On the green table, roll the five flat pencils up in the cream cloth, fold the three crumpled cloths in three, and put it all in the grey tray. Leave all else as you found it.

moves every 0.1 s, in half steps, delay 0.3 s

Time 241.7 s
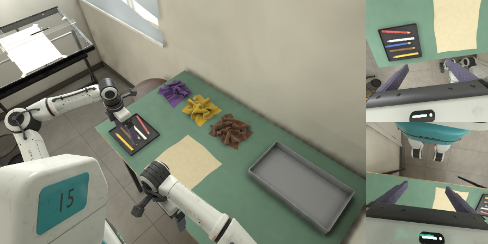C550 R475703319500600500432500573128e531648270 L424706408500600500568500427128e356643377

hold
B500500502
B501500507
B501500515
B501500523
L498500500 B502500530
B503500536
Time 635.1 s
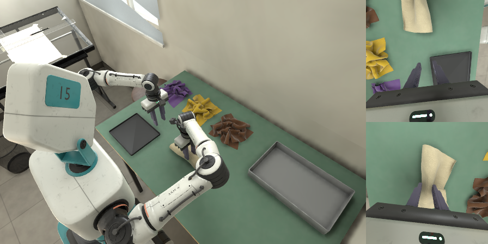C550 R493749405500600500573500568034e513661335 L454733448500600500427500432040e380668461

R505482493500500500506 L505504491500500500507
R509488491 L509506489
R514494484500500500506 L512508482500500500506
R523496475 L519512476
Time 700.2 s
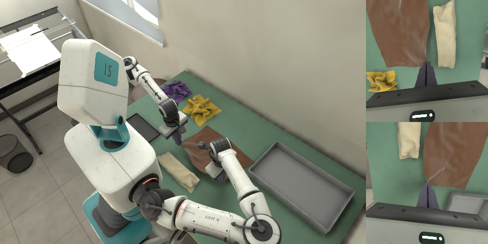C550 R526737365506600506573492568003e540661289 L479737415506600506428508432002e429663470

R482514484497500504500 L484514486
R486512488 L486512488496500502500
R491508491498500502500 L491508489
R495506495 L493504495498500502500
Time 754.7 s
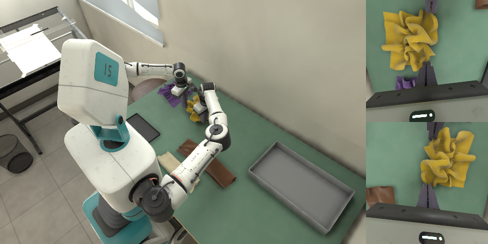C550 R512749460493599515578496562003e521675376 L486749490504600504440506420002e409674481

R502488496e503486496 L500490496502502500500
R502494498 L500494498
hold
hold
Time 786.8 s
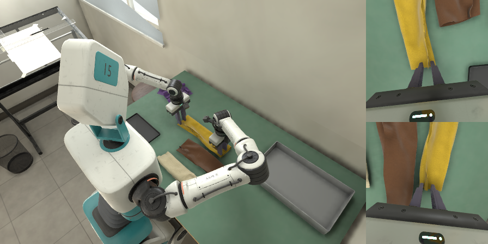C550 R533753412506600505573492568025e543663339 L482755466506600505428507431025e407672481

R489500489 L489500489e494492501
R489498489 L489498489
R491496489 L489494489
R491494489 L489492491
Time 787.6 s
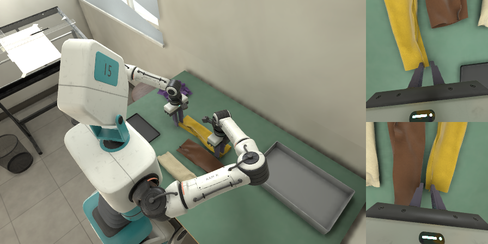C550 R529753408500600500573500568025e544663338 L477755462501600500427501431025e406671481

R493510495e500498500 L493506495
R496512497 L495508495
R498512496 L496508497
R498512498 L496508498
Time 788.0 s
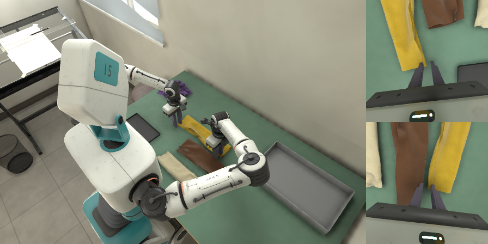C550 R527754406500600500573500568025e544663337 L475755460501600500427501431025e405671482

R498510498 L498504498
hold
R497502494 L500496498
R498494496 L498490496
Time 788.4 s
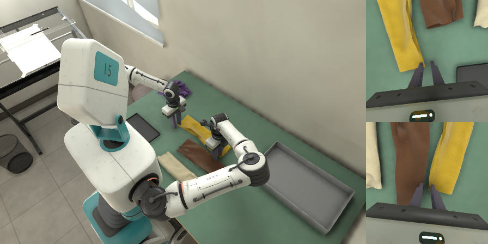C550 R526756406500600500573500568025e544664337 L474757459501600500427501431025e405672482

R500482500 L498484498
R500476500 L498480500
R500474500 L500478500
R498472500 L500476500
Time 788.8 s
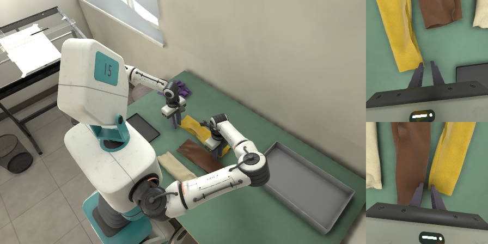C550 R526756406500600500573500568025e544663337 L474756459500600500427500431025e404671482

R493470509 L500474500
R486470520 L502470502
R477470531 L507466505
R469468540 L507464507
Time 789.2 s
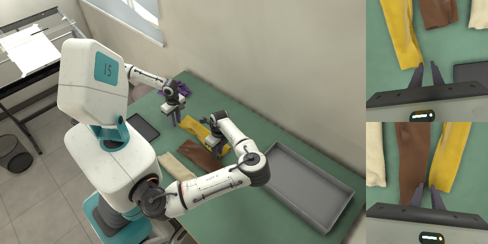C550 R526751406500600500573500568025e544661336 L474752459501600500427501431025e403669482

R467470544e479480543 L507466507e505480495
R467474542 L507470505
R474480533 L505478505
R483486524 L504484503
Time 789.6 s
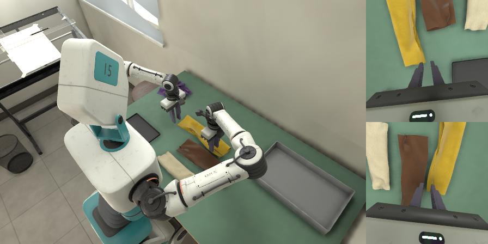C550 R522744411500600500573500568025e541658342 L475745460501600500427501431025e403667481

R491494513 L502492502
hold
hold
hold
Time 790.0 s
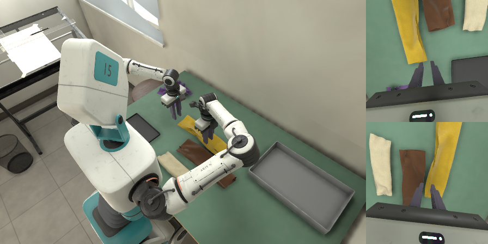C550 R515738420500600500573500568025e537655350 L476738461501600500427500431025e404664481

B500500501
B500500504
L500500500
hold
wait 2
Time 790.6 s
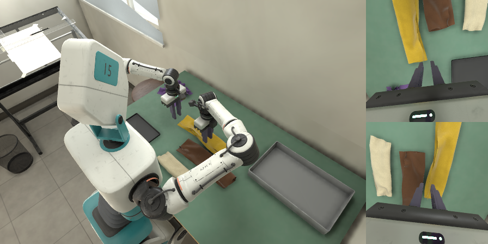C550 R515738421500600500573500569025e537656351 L476738461500600500428500431025e403664481

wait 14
B499500498
B493500490
B484500477
B475501463
R500498496 L502498496 B467502450
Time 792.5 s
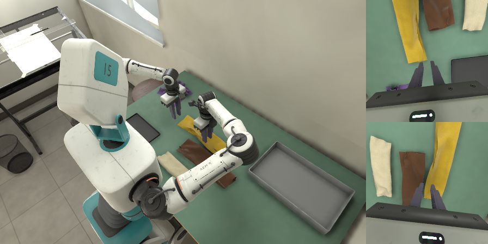C550 R514738420500600500573500569025e537656350 L476738461500600500428500431025e403664481

B460502440
B455502434
R500498498 B453503430
B452503430
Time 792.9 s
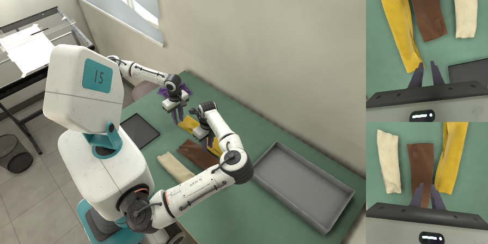C550 R514738407500600500578500562025e528656331 L478738451500600500422500437025e409664475

B454503432
B458503437
B464502446
B472501457
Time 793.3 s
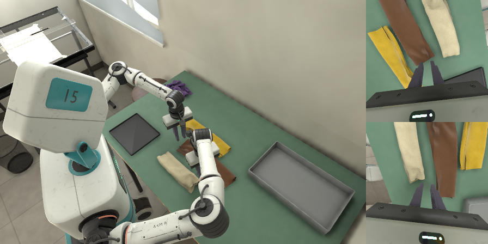C550 R505738370500600500591500542025e505655296 L481738421500600500410500457025e419664462

R500502502 B481501470
B490501484
R500502504 L500502504 B497500498
B500500509
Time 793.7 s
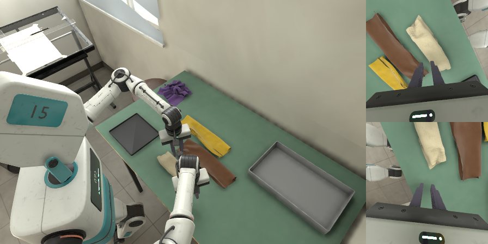C550 R494738345500600500596500526025e481655272 L479738399500600500404500473025e424664451

B501500518
B500500526
R500500502 L498500502 B500500535
B500500543
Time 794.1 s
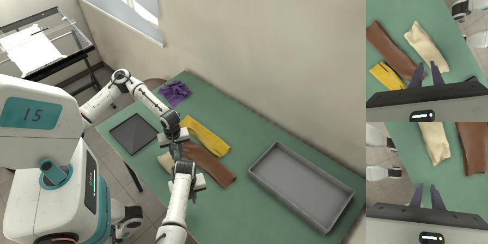C550 R492738343500600500597500525025e477656271 L477738397500600500403500475025e424664450

B499500550
B499500556
B500500563
R500500502 B500500568
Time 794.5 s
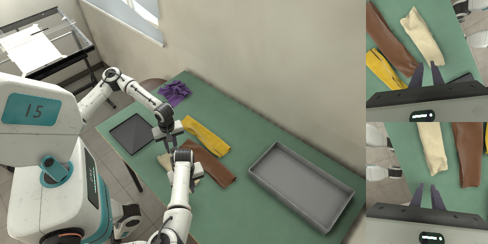C550 R490738355500600500594500535025e483656282 L470738408501600500406500465025e411664454

L498500502 B500500572
B500500576
B500500578
B500500579
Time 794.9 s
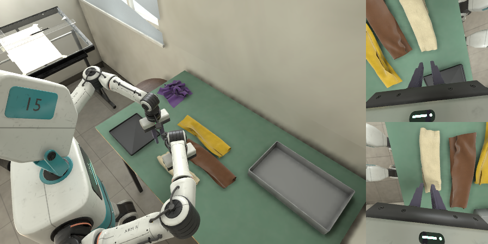C550 R483738376500600500585500552025e490656303 L453738424501600500415500447025e386664458

B500500580
B500500579
B500500577
B500500574
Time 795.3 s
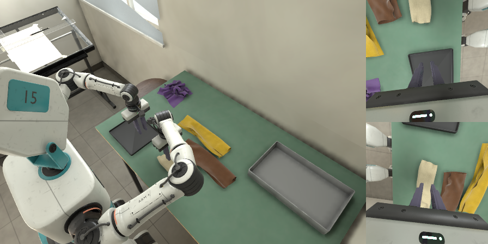C550 R469738400500600500571500571025e493656331 L428738440501600500430501429025e355664457

B500500571
B500500566
B500500560
L502500500 B500500554
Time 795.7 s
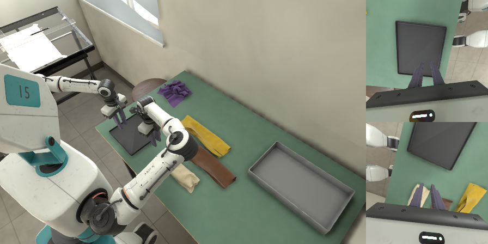C550 R449738420500600500552500586025e490656359 L401738449501600500449501414025e325664448

B500500547
B500500539
B500500531
R502500500 L502500500 B500500522
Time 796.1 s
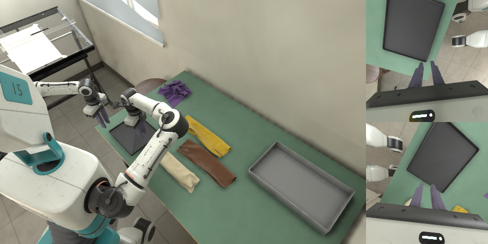C550 R433738431500600500536500593025e482656380 L380738451501600500464501407025e304664436

B500500513
R502500498 L502500500 B501500503
R502500498 B511500488
B525499471
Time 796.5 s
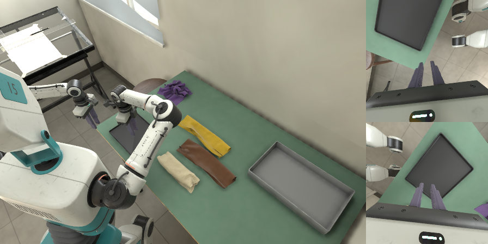C550 R420738437500600500525500597025e477656390 L366738451501600500476501403025e294664429

B536498459
L504502503 B536499459
R502500500 B526500471
L498498498 B510500488
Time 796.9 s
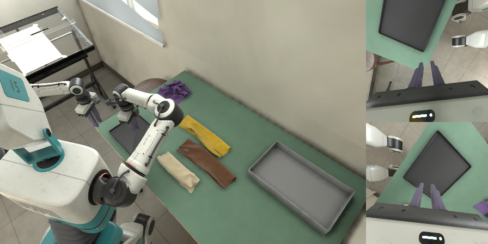C550 R423738439500600500527500596025e480655391 L369738453501600501474501403025e299664436

R496496497 L496498497
B499500500
B501500498
B503500496
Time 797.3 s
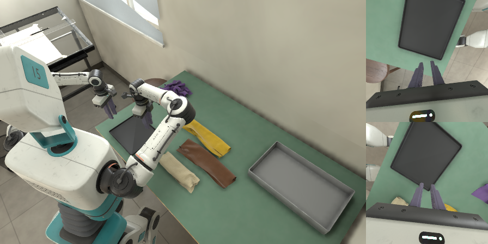C550 R439739447500600500537501593025e489656393 L387738467500600500464500407025e313664454

B505500495
B506500494
B506500493
B507500492
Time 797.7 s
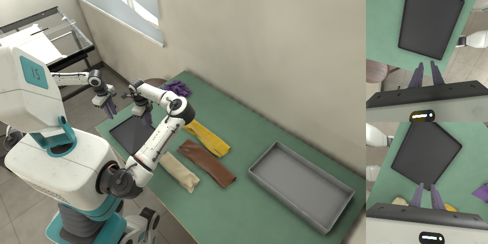C550 R439738446500600500537500593025e489656392 L387738467500600500464500407025e313664454

R500500500 L500500500 B507500492
B508500491
B509500490
B509500489
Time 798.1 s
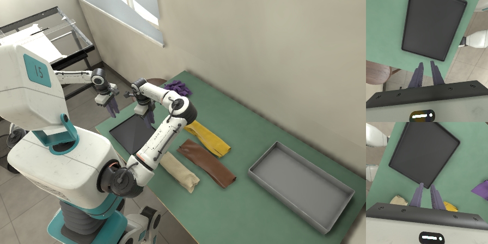C550 R442738448500600500539500592025e491656393 L390738469500600500462500408025e316664458

B509499489
B510499489
B510500489
B510500488
